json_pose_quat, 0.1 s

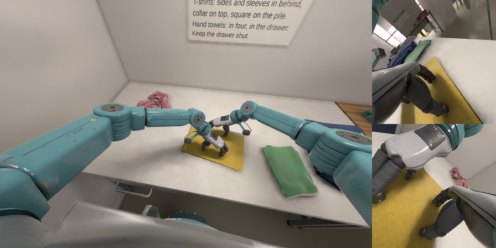R 555 -82 840, 1 2 -100, 15 99 2, 70, tips 15 4 124, 21 89 125, 4 89 125. L 440 -64 840, 0 -2 -100, 16 99 -2, 70, tips 15 -4 124, 21 -89 125, 4 -89 125. Base. Head 10 50. Camera 130 14 1396, 63 11 -77, 18 -98 0
{"right": {"position": [0.555, -0.082, 0.840], "rotation": [0.002, 0.077, 0.997, 0.010], "gripper": 0.070, "thumb": [0.015, 0.004, 0.124], "index": [0.021, 0.089, 0.125], "middle": [0.004, 0.089, 0.125]}, "left": {"position": [0.440, -0.064, 0.840], "rotation": [0.000, 0.079, 0.997, -0.008], "gripper": 0.070, "thumb": [0.015, -0.004, 0.124], "index": [0.021, -0.089, 0.125], "middle": [0.004, -0.089, 0.125]}, "base": [0.000, 0.000, 0.000], "head": [0.176, 0.873]}

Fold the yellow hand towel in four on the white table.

{"right": {"position": [0.555, -0.083, 0.838], "rotation": [0.002, 0.077, 0.997, 0.009], "gripper": 0.064, "thumb": [0.015, 0.010, 0.124], "index": [0.021, 0.083, 0.125], "middle": [0.004, 0.084, 0.125]}, "left": {"position": [0.440, -0.064, 0.837], "rotation": [-0.001, 0.079, 0.997, -0.007], "gripper": 0.064, "thumb": [0.015, -0.011, 0.124], "index": [0.021, -0.084, 0.125], "middle": [0.004, -0.084, 0.125]}}
